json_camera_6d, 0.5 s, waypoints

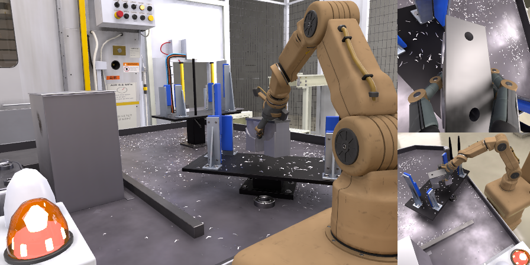R 218 -9 897, 3 62 79, 81 -47 34, 54, tips 0 -37 122, 10 33 123, -10 29 123. Camera 365, -4 -98 -17
{"arm": {"position": [0.218, -0.009, 0.897], "rotation": [-0.586, -0.628, 0.513, 0.810, -0.474, 0.345], "gripper": 0.054, "thumb": [0.000, -0.037, 0.122], "index": [0.010, 0.033, 0.123], "middle": [-0.010, 0.029, 0.123]}}

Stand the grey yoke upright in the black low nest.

{"arm": {"position": [0.242, 0.031, 0.922], "rotation": [-0.570, -0.635, 0.522, 0.821, -0.473, 0.320], "gripper": 0.039, "thumb": [0.000, -0.005, 0.113], "index": [0.010, 0.008, 0.117], "middle": [-0.010, 0.003, 0.115]}}
